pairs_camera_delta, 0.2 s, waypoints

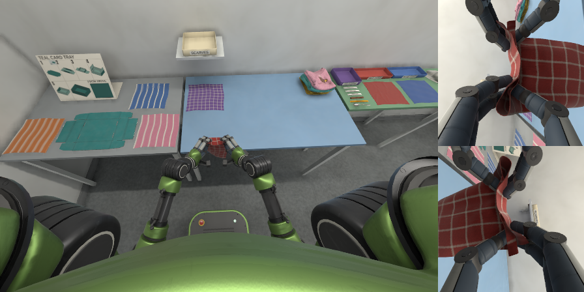R 25 -28 742, -54 -66 52, 0 -62 -79, 0, tips 0 -5 144, 12 7 146, -12 8 146. L -53 -24 747, 49 -68 54, 1 62 78, 0, tips 0 6 143, 12 -6 145, -12 -8 145. Base. Camera 1634, 0 -48 -88

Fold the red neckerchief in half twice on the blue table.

R: position x=+0 y=+1 z=-1 grip=+1 thumb thumb_x=+0 thumb_y=+5 thumb_z=-2 index index_x=+0 index_y=-6 index_z=-2 middle middle_x=+0 middle_y=-4 middle_z=-2 | L: position x=+0 y=+1 z=-1 thumb thumb_x=+0 thumb_y=-14 thumb_z=-7 index index_x=+0 index_y=+12 index_z=-5 middle middle_x=+0 middle_y=+11 middle_z=-5 | base forward=+0 left=+0 turn_left=+0.0
